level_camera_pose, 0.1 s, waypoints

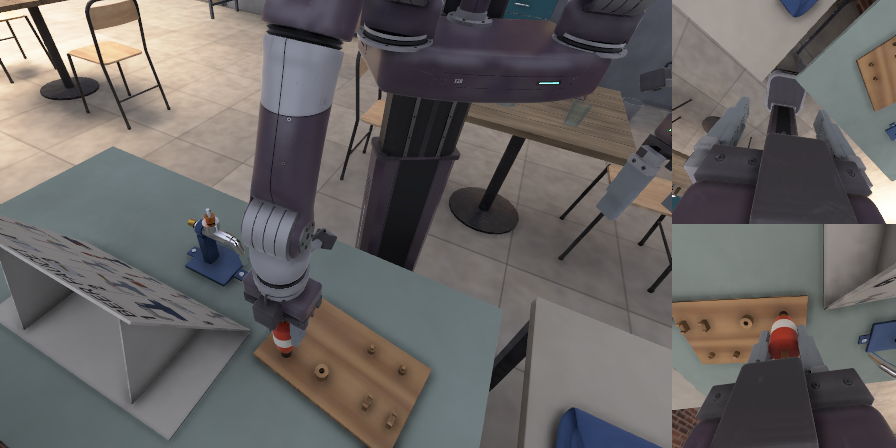R -42 490 268, 0 100 1, -89 0 45, 38. L 433 273 347, 0 100 0, -99 0 -14, 94. Base. Camera 583, 5 70 71, 100 -7 0
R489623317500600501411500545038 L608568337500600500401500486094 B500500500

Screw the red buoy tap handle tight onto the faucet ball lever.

R490622317500600500411500545000 B501500501
